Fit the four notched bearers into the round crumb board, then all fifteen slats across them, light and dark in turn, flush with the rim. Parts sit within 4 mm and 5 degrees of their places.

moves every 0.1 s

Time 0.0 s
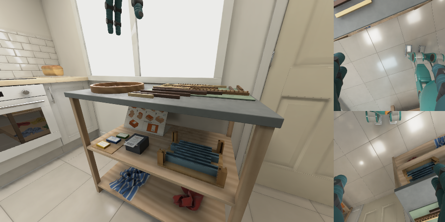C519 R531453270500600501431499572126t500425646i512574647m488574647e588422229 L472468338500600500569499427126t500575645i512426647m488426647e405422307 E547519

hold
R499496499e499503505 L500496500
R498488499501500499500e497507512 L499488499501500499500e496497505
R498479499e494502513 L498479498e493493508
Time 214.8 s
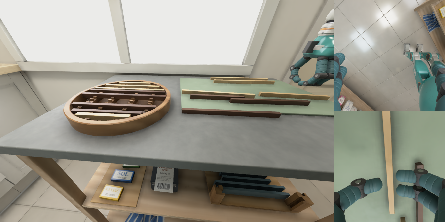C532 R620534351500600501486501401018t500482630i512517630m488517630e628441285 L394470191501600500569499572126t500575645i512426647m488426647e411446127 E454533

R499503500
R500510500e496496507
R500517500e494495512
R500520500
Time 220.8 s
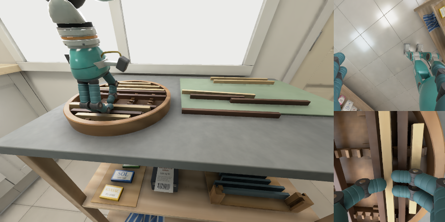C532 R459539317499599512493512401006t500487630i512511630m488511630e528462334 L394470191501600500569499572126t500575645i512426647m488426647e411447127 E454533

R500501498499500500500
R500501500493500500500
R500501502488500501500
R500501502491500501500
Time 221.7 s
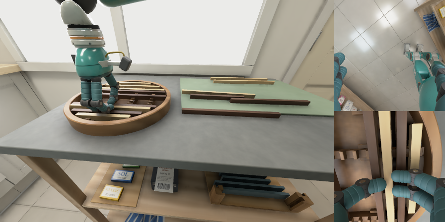C532 R459539317498600500493500400006t500487630i512511630m488511630e531465335 L394470191501600500569499572126t500575645i512426647m488426647e411447127 E454533

Rt500503498i500498499m500498499
R500499500t500499500i500499500m500499500
R500497500t500498500i500502500m500502500
R500494500t500497500i500503500m500503500
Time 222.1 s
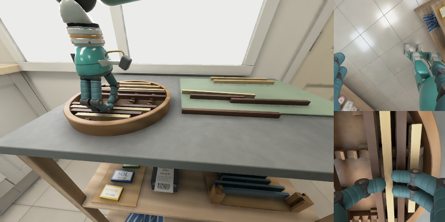C532 R459539317498600500493500400008t500486630i512511630m488511630e531464335 L394470191501600500569499572126t500575645i512426647m488426647e411447127 E454533

R502488500t500495500i500506500m500506500
R506481501
R520474503
R536471505
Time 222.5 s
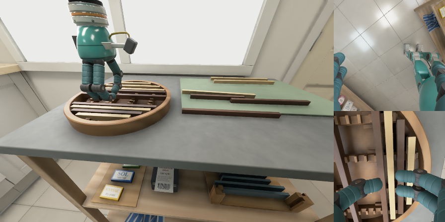C532 R466529318498600500493500400017t500482630i512516630m488516630e536460336 L394471191501600500569499572126t500575645i512426647m488426647e411447127 E454533

R550480508
R556492509
R558498509e557488499
R558499509
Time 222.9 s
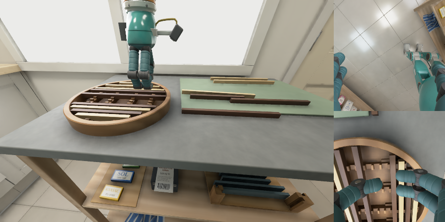C532 R489525322498600501493500400018t500482630i512516630m488516630e559454338 L394471191501600500569499572126t500575645i512426647m488426647e411447127 E454533

R559500509
R559501508
R558500509
R558500509
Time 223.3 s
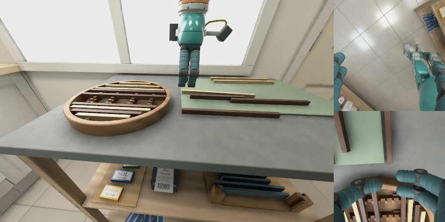C532 R515526326498600501493501400018t500482630i512516630m488516630e585449332 L394471191501600500569499572126t500575645i512426647m488426647e411447127 E454533

R558500509500500499500
R558500509
R558500509
R558500509500499499500
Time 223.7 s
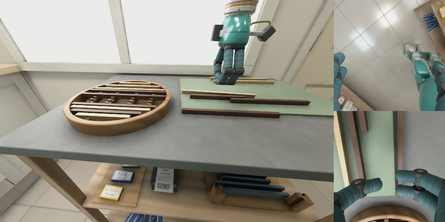C532 R541526331499600501493501400018t500482630i512516630m488516630e607442316 L394471191501600500569499572126t500575645i512426647m488426647e411447127 E454533

R558500509e534486456
R558501509e529489456
R558503509e523490459
R558507509e517490464
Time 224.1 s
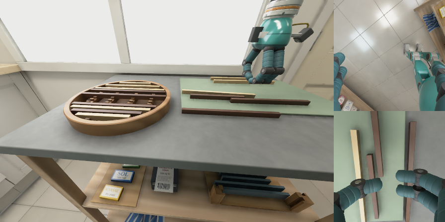C532 R566527335499600501494501400018t500482630i512516630m488516630e620437297 L394470191501600500569499572126t500575645i512426647m488426647e411447127 E454533

R556511509e512492471
R551516508e507496480
R538515506
R525511504
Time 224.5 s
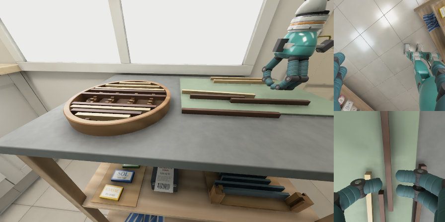C532 R586533338500600501494501400018t500482630i512516630m488516630e624434288 L394470191501600500569499572126t500575645i512426647m488426647e410447127 E454533

R512506502
R504502500
hold
hold
R499508500
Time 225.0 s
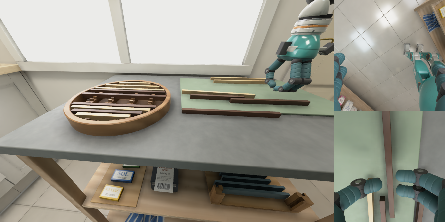C532 R588534339500600501494501400018t500482630i512516630m488516630e624434287 L394470191501600500569499572126t500575645i512426647m488426647e411447127 E454533

R499517500
R500521500
R500519500
R500514500
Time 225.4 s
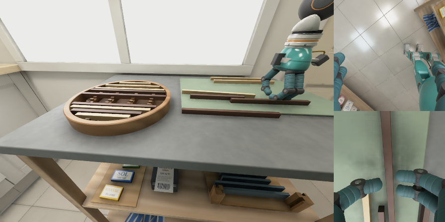C532 R588542338500600501494501400018t500482630i512516630m488516630e622435292 L394470191501600500569499572126t500575645i512426647m488426647e411447127 E454533

R500509500
R500505500
hold
hold
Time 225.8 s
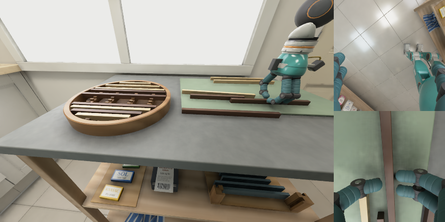C532 R588544339500600501494501400018t500482630i512516630m488516630e622436294 L394470191501600500569499572126t500575645i512426647m488426647e411447127 E454533

hold
Rt500507499i500495500m500495500
hold
Ri500495500
Rt500503500i500495500m500495500
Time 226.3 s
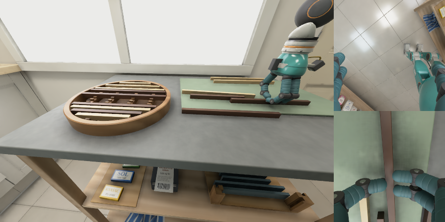C532 R588544339500600501494501400007t500488629i512512631m488512630e622436294 L394470191501600500569499572126t500575645i512426647m488426647e411447127 E454533

Rt500503500i500495500m500495500
Rt500499500i500499500m500500499
Rt500501498i500498498m500499498
Rt500503496i500497497m500498497
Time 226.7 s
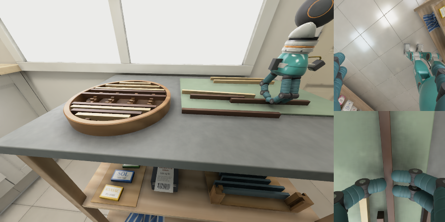C532 R588544339500600501494501400006t500487629i512511631m488511630e622436294 L394470191501600500569499572126t500575645i512426647m488426647e411447127 E454533

R500500500t500504497m500497499
R500497500t500505497i500496498m500496499
R500492500
R500487500
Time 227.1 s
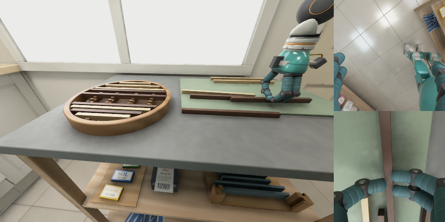C532 R588542339500600501494501400006t500487629i512511630m488511630e622435293 L394470191501600500569499572126t500575645i512426647m488426647e411447127 E454533

R495476501e506499487
R485461503e506499485
R471461505e501500498
R455475507e493504519
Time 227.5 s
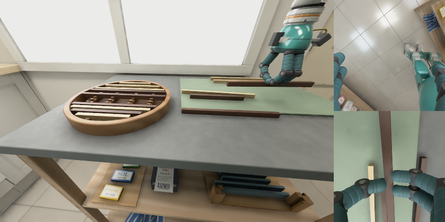C532 R579527340500600501494501400006t500487629i512511631m488511630e624435289 L394470191501600500569499572126t500575645i512426647m488426647e410447127 E454533

R444488510e486508536
R441496510e479511544
R441499510e475513545
R441501510
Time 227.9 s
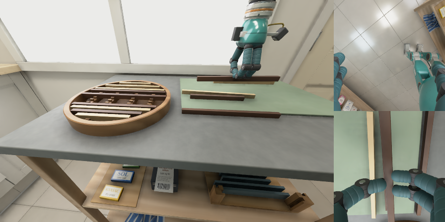C532 R553526344500600501494501400006t500487629i512511631m488511630e615439306 L394471191501600500569500572126t500575645i512426647m488426647e410447127 E454533

R440500510
R441500510
R441500511
R441500510
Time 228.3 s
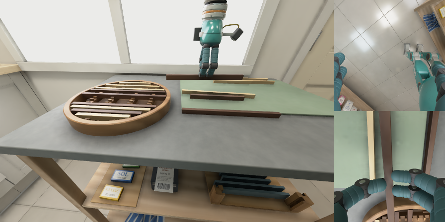C532 R527525348500600501494501400006t500487629i512511631m488511630e598446324 L394470191500600500569500572126t500575645i512426647m488426647e411447127 E454533

R441500510
R441500510e449511525
R441500510500501500500
R441500510
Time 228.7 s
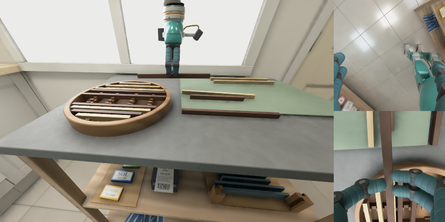C532 R501526352500600500493500400006t500487629i512511631m488511630e576452335 L394471191500600500569500572126t500575645i512426647m488426647e411447127 E454533

R441503510
R441503510
R442506510501500501500
R444510509
